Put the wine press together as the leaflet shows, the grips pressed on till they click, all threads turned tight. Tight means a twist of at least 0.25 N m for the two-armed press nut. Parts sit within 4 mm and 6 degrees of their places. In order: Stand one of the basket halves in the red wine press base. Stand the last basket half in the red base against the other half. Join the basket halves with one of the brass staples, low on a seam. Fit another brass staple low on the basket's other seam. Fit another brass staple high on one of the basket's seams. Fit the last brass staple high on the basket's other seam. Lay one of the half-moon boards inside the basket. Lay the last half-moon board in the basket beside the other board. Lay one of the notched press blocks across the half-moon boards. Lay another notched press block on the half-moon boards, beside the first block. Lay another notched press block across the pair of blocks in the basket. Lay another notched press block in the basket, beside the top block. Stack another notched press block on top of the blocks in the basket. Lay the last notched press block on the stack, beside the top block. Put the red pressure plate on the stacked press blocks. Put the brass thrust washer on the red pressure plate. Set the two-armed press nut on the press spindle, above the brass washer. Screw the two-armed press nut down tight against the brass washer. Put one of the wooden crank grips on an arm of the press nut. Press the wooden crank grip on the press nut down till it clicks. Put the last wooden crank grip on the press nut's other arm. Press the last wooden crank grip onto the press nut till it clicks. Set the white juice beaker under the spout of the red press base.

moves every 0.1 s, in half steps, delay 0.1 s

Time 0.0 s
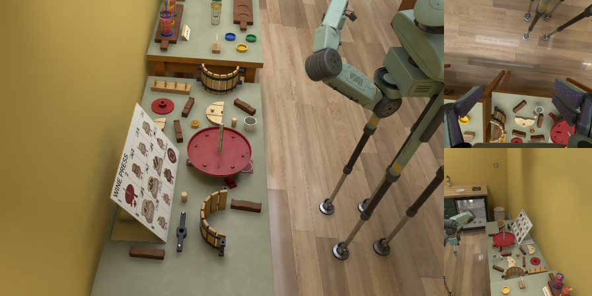C549 R621713587500600500509500400120e595683506

hold
R497502501500496500500
R489506503500488500500
R476512504500476500500
R463518507500462500500e492514497
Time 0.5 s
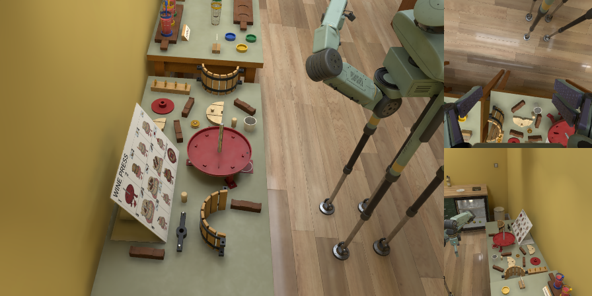C549 R620714587500600500515500401120e595683506

R451526510500448500500e488520497
R440532513500436500500e498506492
R436532512500432500500e495510492
R438532513502432501500e491516499
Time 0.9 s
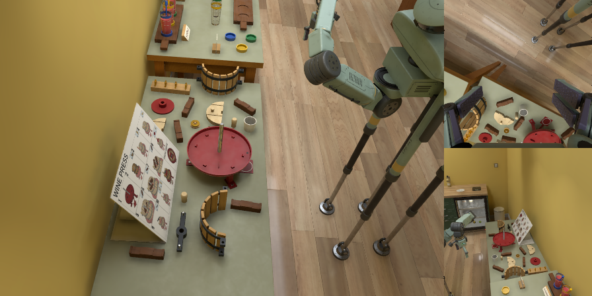C549 R608719590500600500554500416120e595685505

R435536514501430503500e492514502
R435534514499430502500e487522506
R438532513500432500500e489518507
R435536514502430501500e495506504
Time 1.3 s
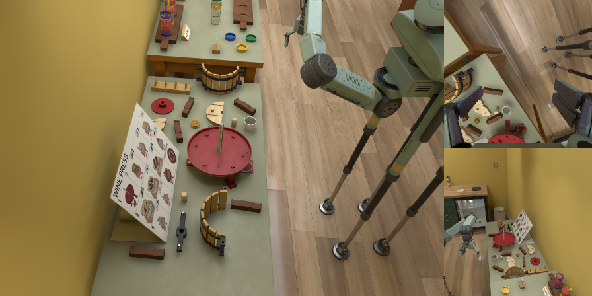C549 R595727593501600499589499454120e592689505

R436534512501430503500e491514506
R436532512501430503500e485524512
R435534514500430500500e489516514
R435534514500430500500
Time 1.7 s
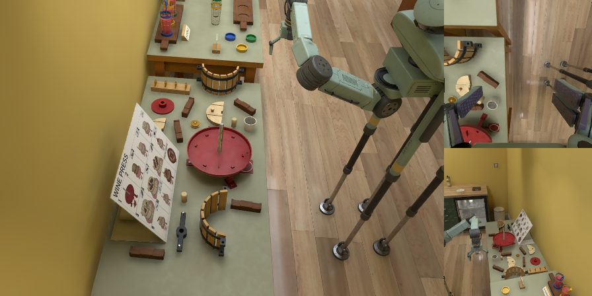C549 R581734596500600500600500505120e590692507

R436534512501430503500
R435534514501432503500
R435532514502432501500e486522522
R435534514502430501500e481536523
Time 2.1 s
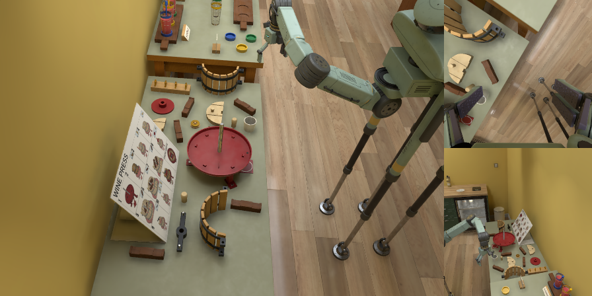C549 R566742598500600499584500555120e589693511

R438534513502430501500e484528526
R435534514499430502500
R437532515499432502500
R437534515502432501500
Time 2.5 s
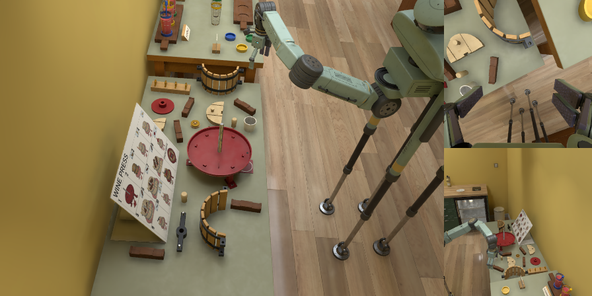C549 R552749601501600499544500590120e586699517

R442530511502436501500
R449526511501444503500
R461520509501458503500
R475514506501472503500
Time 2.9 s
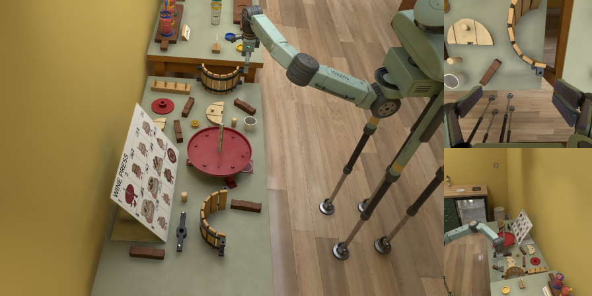C549 R540755604500600500501500600120e584701525

R486506503500486500500
R494502501500496500500
hold
hold
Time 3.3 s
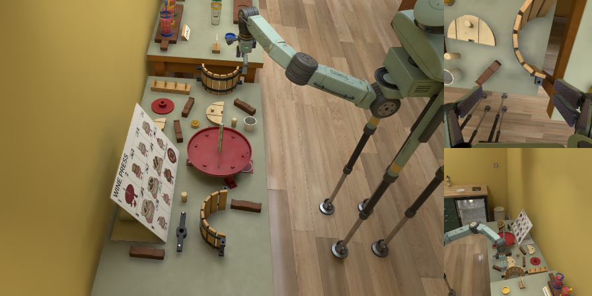C549 R538757604500600500491500600120e584703527

hold
B504502498
B514508494
B527515489
B539522484
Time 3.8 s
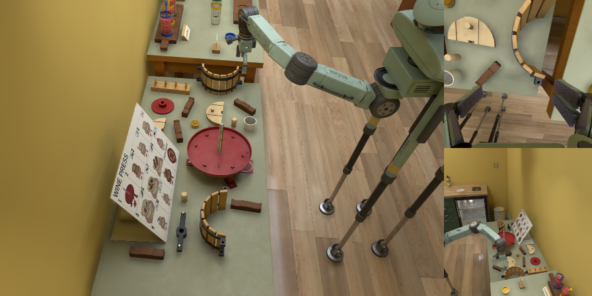C549 R537756605500600500492500600120e582703526

B547526480
B551528478
B550527479
R502500501 B545524481
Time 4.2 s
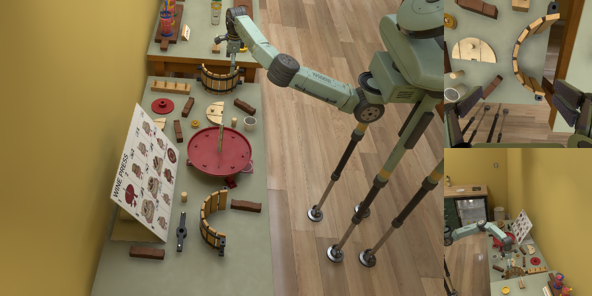C549 R523757603500600500498500600120e564703523

B535519485
B523513490
B510506496
hold
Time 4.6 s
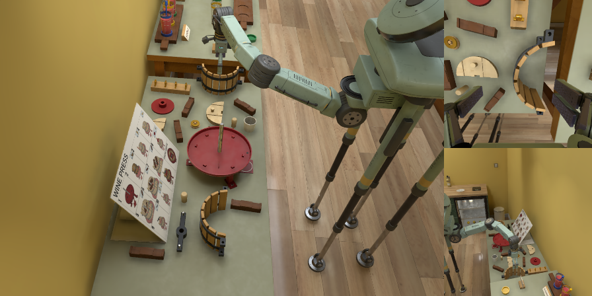C549 R511757602500600500503500600120e548703520

hold
hold
hold
hold
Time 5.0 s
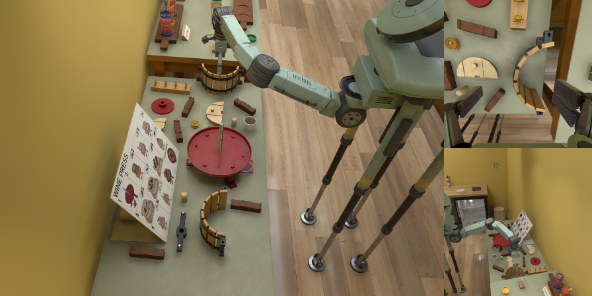C549 R511757602500600500503500600120e548703520

hold
R504500493500500500460
R507500488500500500460
R506500490500500500460
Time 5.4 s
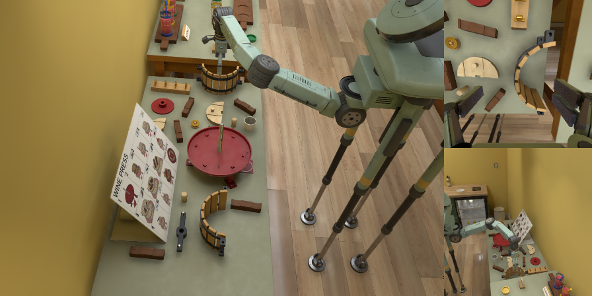C549 R511757601500600500503500600117e548702519

R502500497500502500460
R500500500500502500460
R500500500500500500460
R502500501500498500460
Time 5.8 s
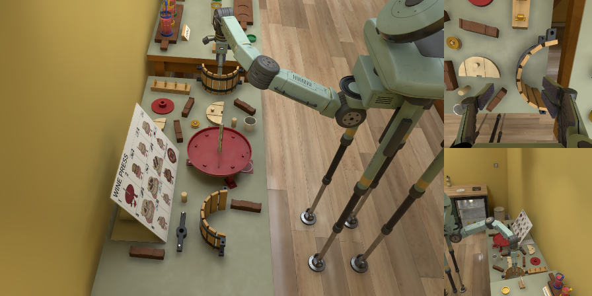C549 R512757600500600500503500600084e548702518

R500500500500500500461
hold
R500500500
hold
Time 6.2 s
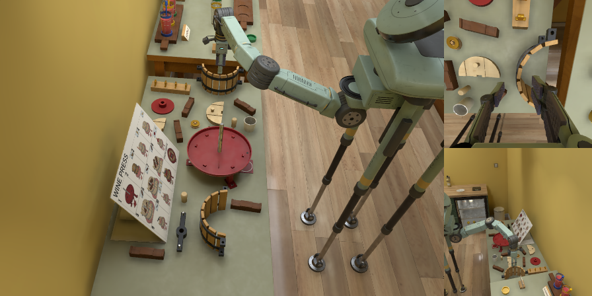C549 R512757600500600500503500600047e548702518

hold
R500508500
R500520500
R501536503
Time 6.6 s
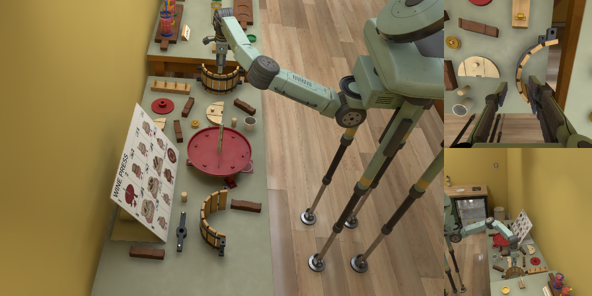C549 R512758600500600500503500600040e548702518

R501550503
R501554503
R500550500500498500500
R502536501
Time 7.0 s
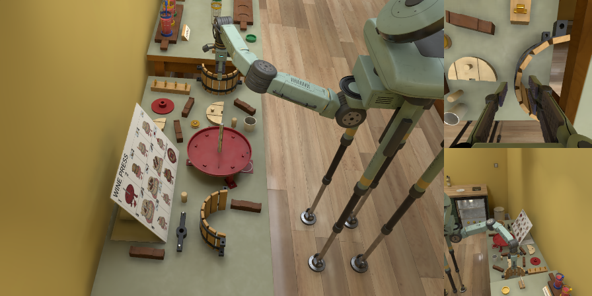C549 R512768601500600500503500600040e546707517

R502526501
R500514500
hold
hold
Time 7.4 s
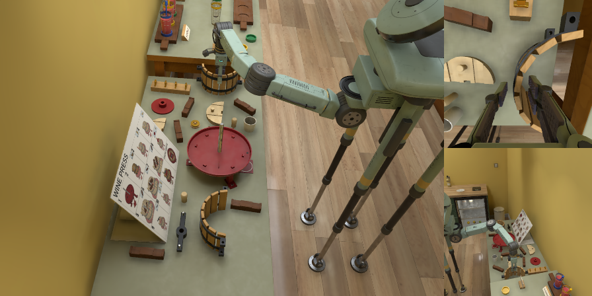C549 R512773601500600500502500600040e546709517

R500500500500500500460
hold
hold
hold
hold
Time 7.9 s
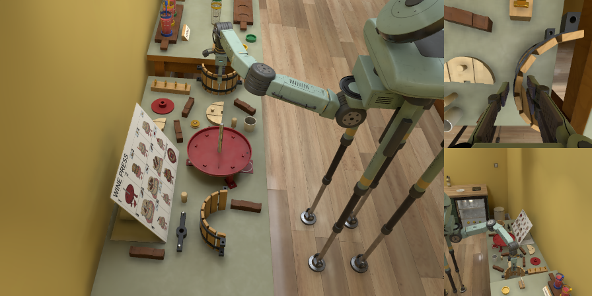C549 R512773601500600500502500600030e546709517

hold
hold
hold
hold
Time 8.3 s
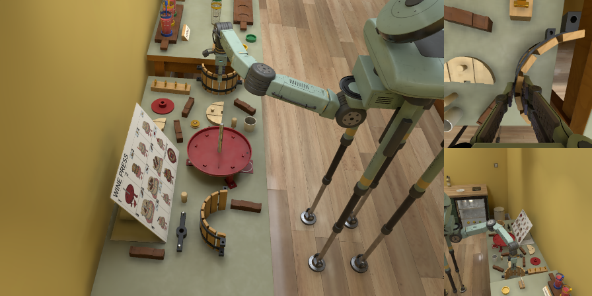C549 R512773601500600500503500600015e546709517

hold
hold
hold
R500486500
R501470498
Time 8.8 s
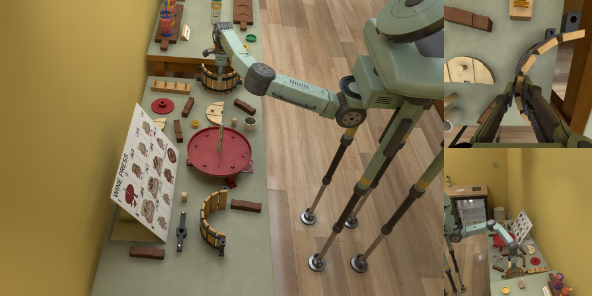C549 R512773601500600500503500600015e546709517

R508450491500496500500
R520436479503490499500
R542440455503480499500
R564456431500470500500e509472414
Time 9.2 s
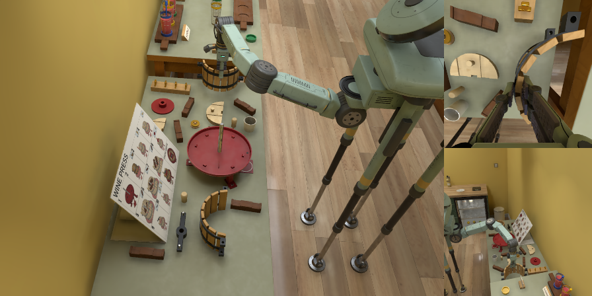C549 R514764599500600500499500600015e547704514

R573464420500466500500e510486405
R577466418499464497500e515488403
R578466416499462497500e517496407
R580466416501462498500e525492407
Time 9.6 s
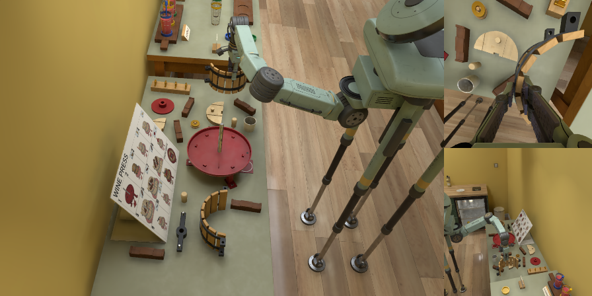C549 R529756583499600500475500597015e549699495

R579466415501462498500e535482409
R579464415499462497500e532500414
R579464415499462497500e534504418
R577466414499462497500e547492416
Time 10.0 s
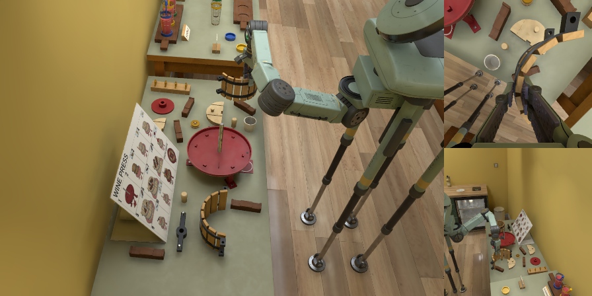C549 R545749565499600500449499586015e556698475

R563470414498462499500e557482420
R547474409500462500500
R522480408501462498500
R503486401501460498500
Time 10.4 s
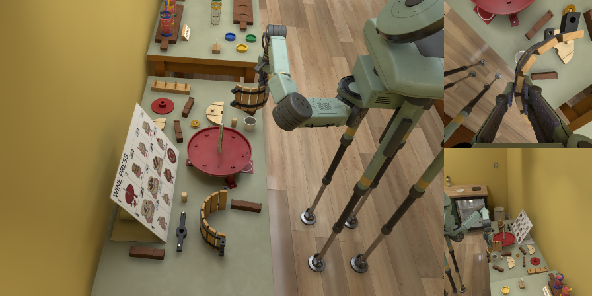C549 R559743546499600500427500569015e567695457

R479490397500462500500
R461494396500464500500e579508434
R450496391498462499500e576508441
R449496393500462500500e567514452
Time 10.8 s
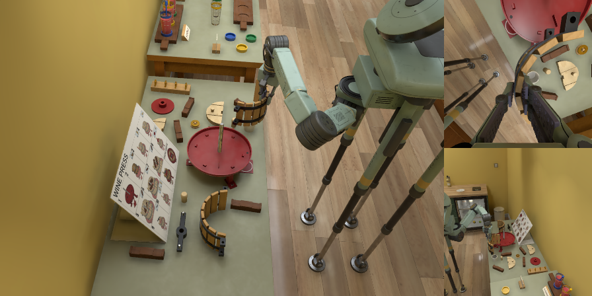C549 R556741524500600500411500545015e584697440

R447496392499462502500e561516458
R448498395499462502500e551516468
R449502400499464502500
R454506411499468502500
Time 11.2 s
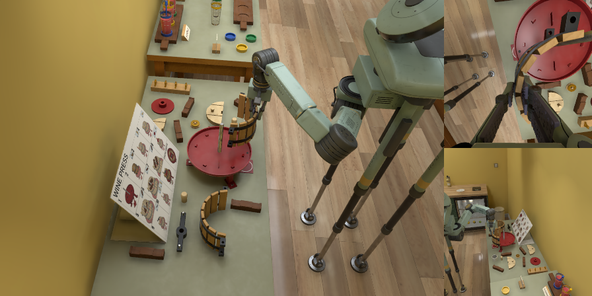C549 R544741502501600500402501518015e597700431

R464516440499480502500
R473528471499490502500
R483528494
R488522500
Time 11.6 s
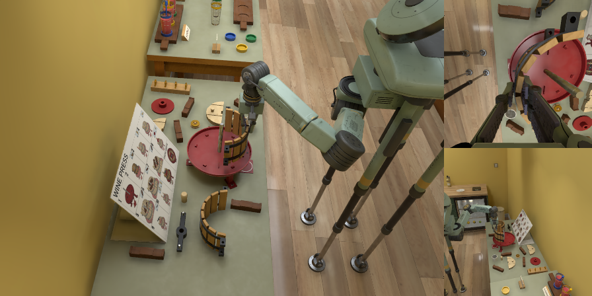C549 R537745488501600500400501502015e601703428

R494508501
hold
hold
hold
R500498500
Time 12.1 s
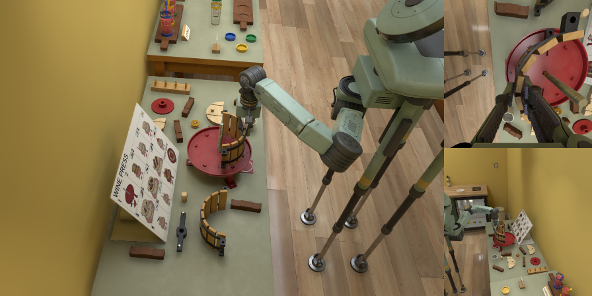C549 R535748488501600500400501502015e600704428

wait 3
R499500502501500506500
R498504503
R499504502500502504500
R500504500
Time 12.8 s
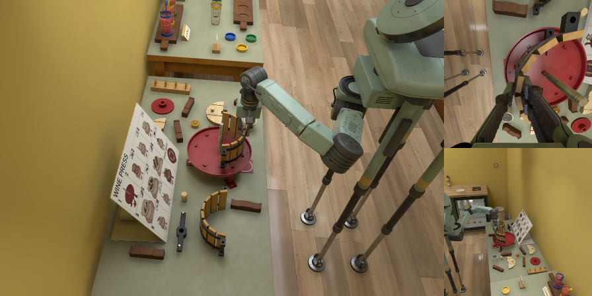C549 R535749489499600500400499502015e601705428

R500508500
R500512500
R500510500
R500504500
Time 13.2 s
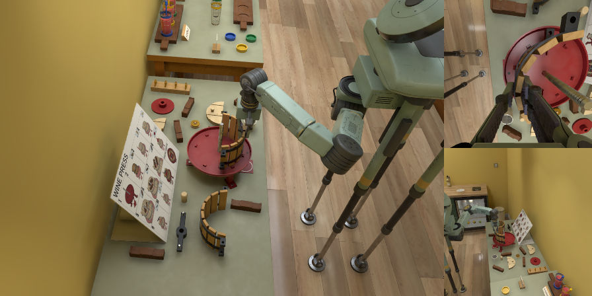C549 R535751489498600500400498503015e601706427

R500500500
hold
hold
R500502500500500500513
hold
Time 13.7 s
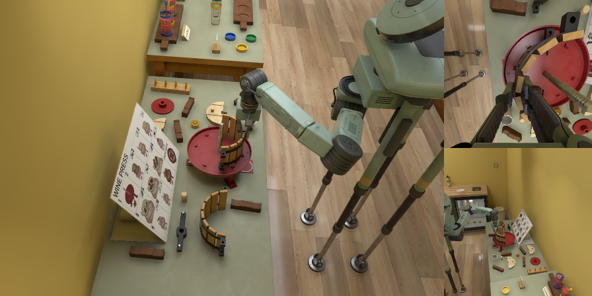C549 R535752489498600500400498503015e601706427

hold
hold
hold
hold
R500492500
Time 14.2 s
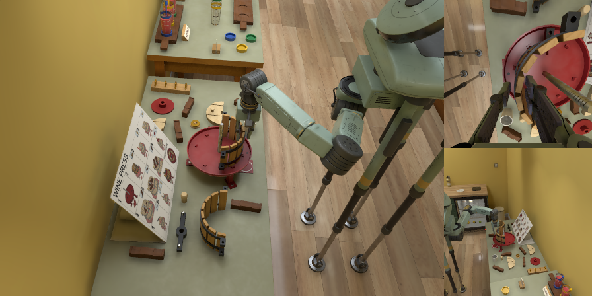C549 R535752489498600500400498503028e601706427

R501478498
R499458497500500500512
R497438493
R486436473e500480507
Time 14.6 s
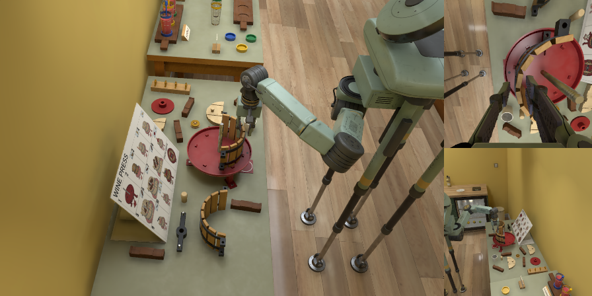C549 R535746488498600500400498503033e601704428

R471450437e504496500
R457470410501500498500
R453484401
R452498402e511484502
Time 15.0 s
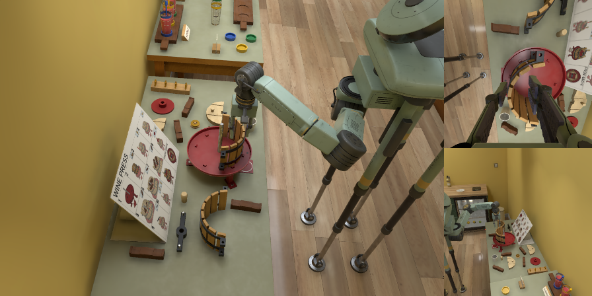C549 R528736474498600501400498503040e602702428

R452512402e508484503
R452526402
R453540405
R451546404
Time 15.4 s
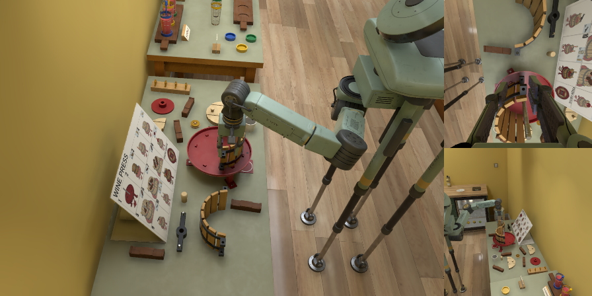C549 R518739453499600501400499503040e602701428

R452546402497500501500
R453546405
R453546405
R454546408498500499500
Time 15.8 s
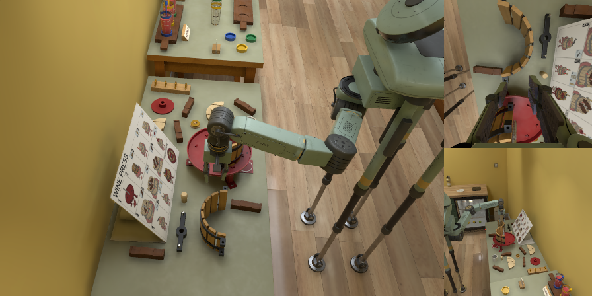C549 R508749433499600501400499503040e597707429

R458542415
R466532434
R478522456
R489512477
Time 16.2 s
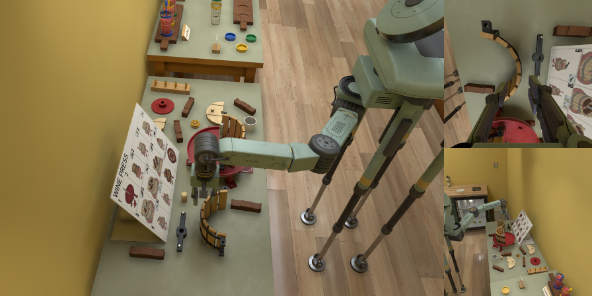C549 R500756417500600501400500503040e587712432

hold
hold
hold
hold
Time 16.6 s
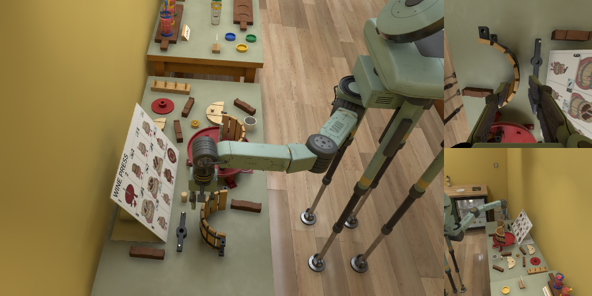C549 R499757415500600500400500503040e586713433

hold
R498512499
R498526499500502500500
R500544500
R500554500
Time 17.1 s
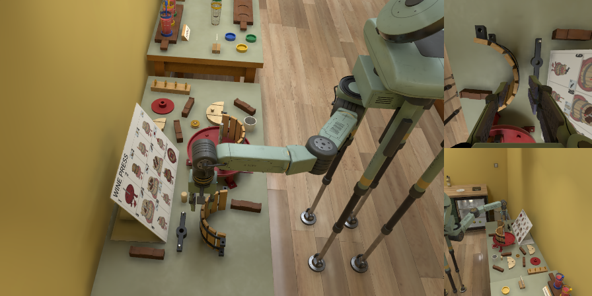C549 R499761415500600500400500504040e586714433

R500554500
R499544502
R500534500
R500522500
